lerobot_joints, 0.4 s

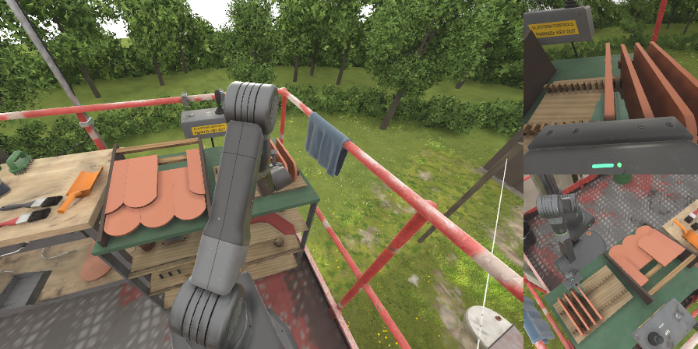R joints 46 50 103 -45 -46 19, 546 -404 120, 90 -19 -40, -21 -98 0, 12. Torso joints 463. Base. Camera -93 -44 693, 67 -36 -65, -47 -88 0
{"j1.pos": 45.8, "j2.pos": 50.5, "j3.pos": 103.3, "j4.pos": -44.8, "j5.pos": -46.2, "j6.pos": 19.4, "grip.pos": 11, "t1.pos": 462.8, "forward.pos": 0.0, "left.pos": 0.0, "turn_left.pos": 0.0}

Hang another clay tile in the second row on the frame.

{"j1.pos": 42.8, "j2.pos": 39.7, "j3.pos": 105.9, "j4.pos": -44.1, "j5.pos": -40.4, "j6.pos": 18.2, "grip.pos": 0, "t1.pos": 463.3, "forward.pos": 0.0, "left.pos": 0.0, "turn_left.pos": 0.0}
